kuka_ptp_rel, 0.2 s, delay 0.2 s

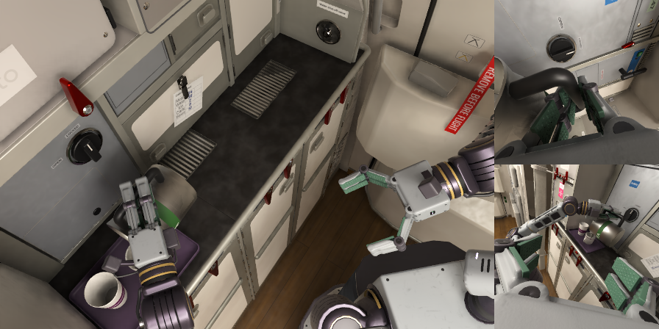R joints 101 8 -47 119 -87 60 30, 189 224 264, -9 92 -37, 100 9 0, 112. L joints 113 139 -63 131 99 -37 -87, 317 611 262, 98 17 11, -11 -6 99, 17. Torso joints 337. Camera -32 418 906, 49 -3 -87, -16 -98 -6

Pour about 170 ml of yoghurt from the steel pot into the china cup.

L: PTP_REL {A1 0.37, A2 0.19, A3 -0.07, A4 -0.20, A5 0.41, A6 0.12, A7 0.00}
L: GRIP(0.0)
